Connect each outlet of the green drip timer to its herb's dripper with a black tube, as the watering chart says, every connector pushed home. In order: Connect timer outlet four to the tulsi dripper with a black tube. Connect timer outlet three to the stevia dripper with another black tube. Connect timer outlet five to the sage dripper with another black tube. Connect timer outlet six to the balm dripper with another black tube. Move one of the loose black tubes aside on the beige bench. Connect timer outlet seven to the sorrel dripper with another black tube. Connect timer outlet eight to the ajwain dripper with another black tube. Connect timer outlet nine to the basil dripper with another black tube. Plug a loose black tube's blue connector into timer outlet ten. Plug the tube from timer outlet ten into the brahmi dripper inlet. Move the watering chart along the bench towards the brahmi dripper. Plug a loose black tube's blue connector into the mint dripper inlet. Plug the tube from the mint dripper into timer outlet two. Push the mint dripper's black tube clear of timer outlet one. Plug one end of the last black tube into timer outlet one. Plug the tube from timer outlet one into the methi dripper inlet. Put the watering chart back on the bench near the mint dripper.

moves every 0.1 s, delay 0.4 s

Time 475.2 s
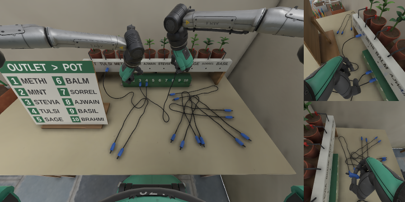C550 R530571364478586546583541462002t517534606i518557608m506545563r490543556l478542551e579512295 L478578360536583543592461497014t517473606i518433607m506457574r490460566l478461559e416513293 E500543

R484540510504489499500t503513493i503486492 L502482498e499494497
R488538508503493499500t503516491i503485490 L503485498501499500500
R493528505502497499500t503518490i504483488 L503489499
R497515502t503520488i504481487 L502493499
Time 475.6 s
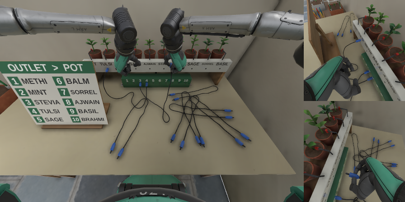C550 R522574368466583544590543488002t517534606i519557608m506545563r490543556l478542551e578513296 L476567360541580544590457495014t517473606i518433607m506457574r490460566l478461559e412508289 E500543

Rt503519489i504482488m500500499r500501499
Rt502514492i503486491r500501498l500500499
Rt502510495i502490494m500500498
Rm500500499r500500499
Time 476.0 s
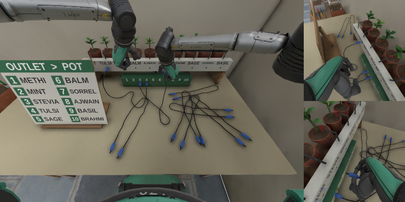C550 R516588370462582542591541501002t518534606i519557608m506545563r490543556l478542551e574519298 L477559359541579545590456495014t517473606i518433607m506457574r490460566l478461559e412505288 E500543

hold
R500500500m500500501r500500501
R500500501t501509496
R501500505t501508496i502491495
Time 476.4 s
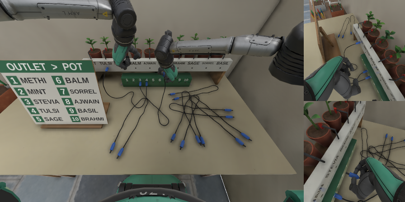C550 R516589371463582543591541501002t518534606i519557608m506545562r490544555l478542550e574520298 L477559359541579545590456495014t517473606i517433607m506457574r490460566l478461559e412505288 E500543

R502500510t501507497i502492496
R502500512t500507497i501493496
R502500512t500506498
R502500512
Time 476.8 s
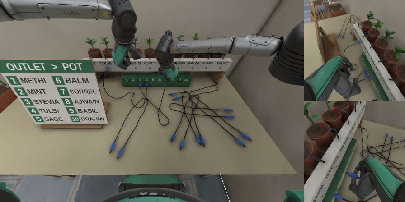C550 R516590371463582543591541500002t518534606i518557608m506545562r490543555l478542550e574520298 L477559359541579545590456495014t517473606i518433607m506457574r490460566l478461559e412505288 E500543

R502500511
R501499509i501493496
R500499507t501506497
R500499506
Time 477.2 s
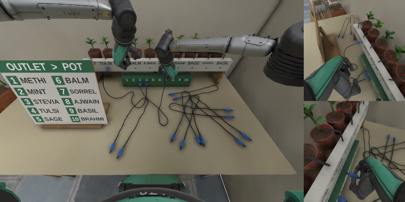C550 R517590375463582543591541500003t518534606i518557608m506545562r490543556l478542550e572521299 L477559359541579545590456495014t517473606i518433607m506457574r490460566l478461559e412505288 E500543

R500499505
R499499504i501494496
R499499504
R499499503i502493496l501500501
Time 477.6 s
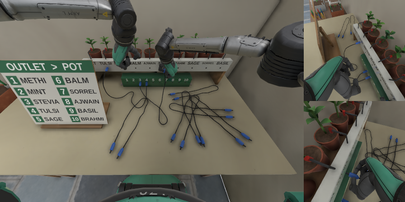C550 R517590379463582542591541500003t518534607i518557608m506545562r490543556l478542550e569522300 L477559359541579545590456495014t517473606i518433607m506457574r490460566l478461559e412505288 E500543

Rt501507497i502492495
Rt501508497i502490495
Rt501510496i501489494
R500499502t502514493i503486491m500500501
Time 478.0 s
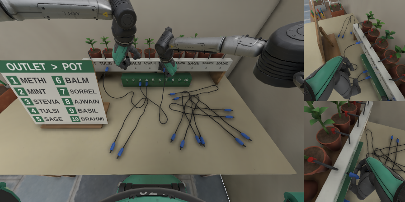C550 R517590381463582542591541500003t518534606i518557608m506545562r490543556l478542550e568523300 L477559359541579545590456495014t517473606i518433607m506457574r490460566l478461559e412505288 E500543

R499499504t503521488i505480486
R499499506t503521487i505479485
R498499508
R498498508
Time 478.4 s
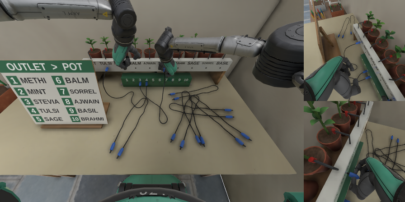C550 R517590381463582542591541500003t518534606i518557608m506545562r490543556l478542551e567523300 L477559359541579545590456495014t517473606i518433607m506457574r490460566l478461559e412505288 E500543

R498498509t503520488i505478484
R498498510
R498498511
R497498510
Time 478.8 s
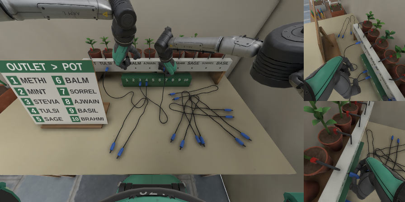C550 R516590383463583542591541500002t517535605i518558608m506545563r490543556l478542551e566523301 L477559359541579545590456495014t517473606i517433607m506457574r490460566l478461559e412505288 E500543

hold
hold
hold
hold
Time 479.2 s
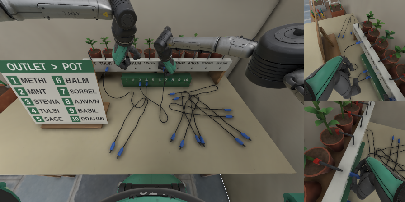C550 R516590385463583542591541500001t517536605i518558608m506545563r490543556l478542551e564524301 L477559359541579545590456495014t517473606i518433607m506457574r490460566l478461559e412505289 E500543

hold
R498498505
R499498502
R500499499
R500499497
R500499497t504520487i505478485m500500499
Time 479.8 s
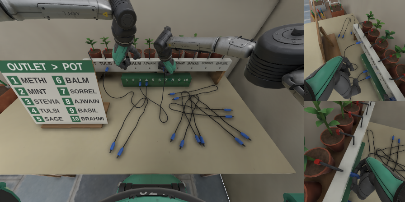C550 R516590385463583542591541499001t515536605i518558608m506545563r490543556l478542551e563524302 L477559359541579546590456495014t517473606i518433607m506457574r490460566l478461559e412505289 E500543

hold
hold
Rt502516490i503483489
Rt500506497i501494497
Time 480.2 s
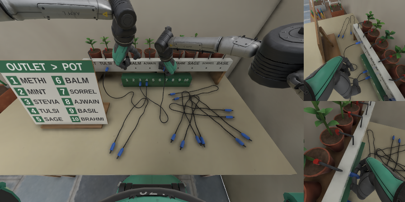C550 R517590384463582543591541500001t517536605i518558608m506545563r490543556l478542551e566524300 L477559359541579545590456495014t517473606i518433607m506457574r490460566l478461559e412505288 E500543

Rt500499500i499500500
Rt500499500i499501500
Rt500498500i500501499
Rt500498500i500502499
Rt500494501i500506499m500499502r500499501l500499501
Rt500491501i499509499m500499506r500500503l500500503
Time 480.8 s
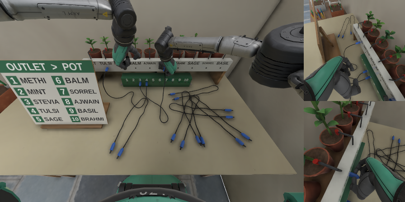C550 R517590383463582543591541500003t517535606i518559609m506545562r490543556l478542551e566524300 L477559359541579545590456495014t517473606i518433607m506457574r490460566l478461559e412505288 E500543

Rt500494501i499507500m500499508r500499504l500499503
Rt500498500i499503500m500499507r500498507l501498506
Rm500500506
R501497499i500499500m500500504r500500503l500500503
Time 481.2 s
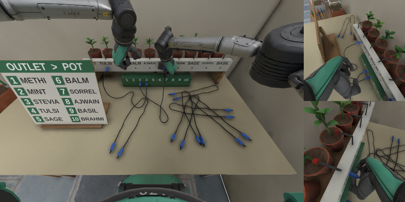C550 R517590383463582542591541500007t517532606i518562608m506545563r490543556l478542551e566523300 L477559359541579545590456495014t517473606i518433607m506457574r490460566l478461559e412505288 E500543

R502494497r500500502l500500502
R504490494
R506487493
R506484492r500499501l501500501e510487496 L500499499
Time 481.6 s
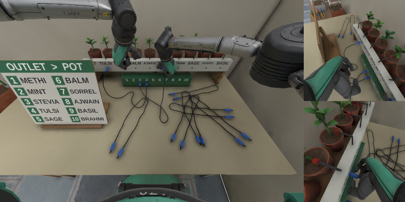C550 R517590383463582542591541500015t517526607i517568608m506544572r490541563l479539557e566523300 L477559359541579545590456495014t517473606i518433607m506457574r490460566l478461559e412505288 E500543

R505482492499499501500 L499497499
R502476491499496501500 L498494498500500501500
R500471490499493501500 L497490498501499501500
R499467488499489501500 L497485497
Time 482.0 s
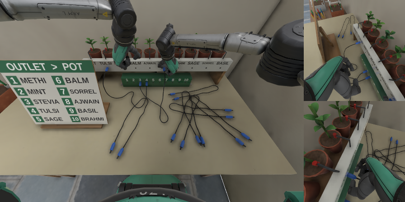C550 R518586381463582543591541500015t517526607i517568608m506544574r490541565l478539559e569521299 L477559359541579545590456495014t517473606i518433607m506457574r490460566l478461559e412505288 E500543

R499468486499485502500 L495483496502499501500
R498475487499482502500 L495483496502499501500
R498483489499481501500 L495484496502499501500
R498492491499481501500 L494486497502499501500
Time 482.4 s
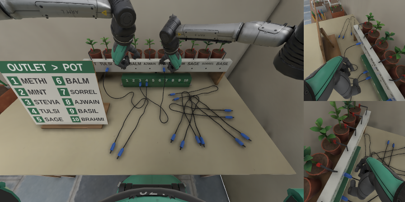C550 R519577378459582540590542505015t517527607i517568608m506544574r490540566l479539560e574516297 L477557358540579546590457495014t517473606i518433607m506457574r490460566l478461559e412504288 E500543

R498496492500481501500 L494487497503499501500
R498500492500481501500 L494487497503498501500
R498502492500481501500 L494488496502499501500
R499504492500482500500 L494489496502499502500
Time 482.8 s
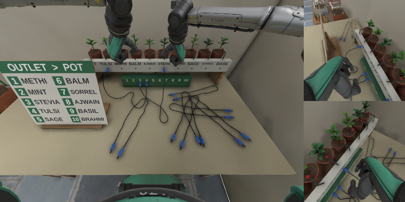C550 R518567372450582527586544525015t517527607i517568608m506544574r490540566l479539560e582512294 L475550357539578549591458496014t517473606i518433607m506457574r490460566l478461559e410502286 E500543

R499506492500482500500 L493488497502499501500
R499506492501482501500 L492488497503499501500
R498505490501481501500 L491488496503499501500
R499502488501482500500e510501494 L491487495502499501500
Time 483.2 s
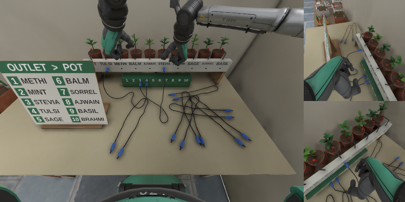C550 R517566368443581512575546547015t517527607i517568608m506544574r490540566l479539560e588514292 L472545356537577552591459496014t517473606i518433607m506457574r490460566l478461559e408500283 E500543

R499500487502483500500 L490486495502499501500
R500497487502487501500 L490489495
R500495489501492501500 L492492496501499501500
R500495493 L495495498
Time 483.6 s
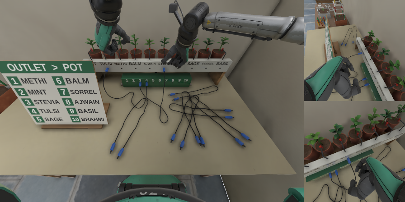C550 R517569364441581496559546566015t517527607i517568608m506544574r490540566l479539560e592517290 L469540354534576556592461495014t517473606i518433607m506457574r490460566l478461559e406499281 E500543

R500498497500499500500
hold
hold
hold
